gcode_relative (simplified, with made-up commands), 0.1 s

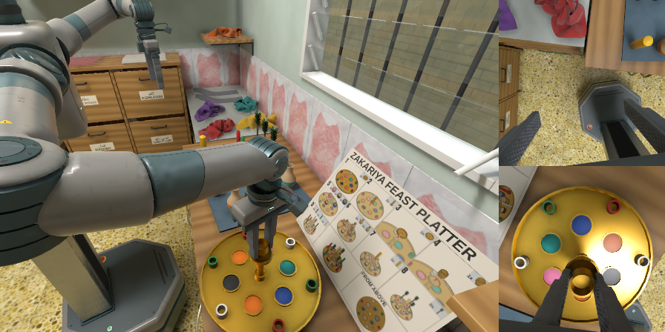R 422 -628 128, 0 0 -100, -99 -10 0, 35. L 415 195 326, 0 0 -100, 0 -100 0, 128. Base. Camera 204 -938 633, 42 70 -57, 86 -51 0

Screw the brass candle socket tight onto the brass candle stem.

T1 G91 G1 X0.3 Y0.1 Z-0.1 A0.0 B0.0 C-11.5 S29.4
